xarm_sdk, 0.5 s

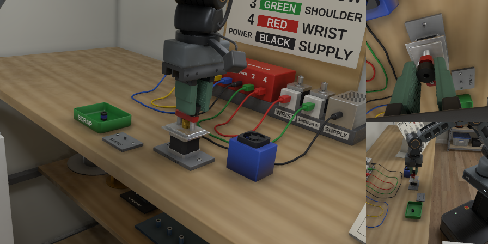R 571 -140 982, 2 -1 -100, -78 63 -2, 20. Camera -60 -227 1193, 92 15 -36, 18 -98 7
arm.set_servo_cartesian([570.8, -140.2, 981.6, -179.1, 0.3, -128.7])
arm.set_gripper_position(181)

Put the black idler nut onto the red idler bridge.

arm.set_servo_cartesian([572.0, -143.5, 980.6, -180.0, 1.2, -179.8])
arm.set_gripper_position(316)
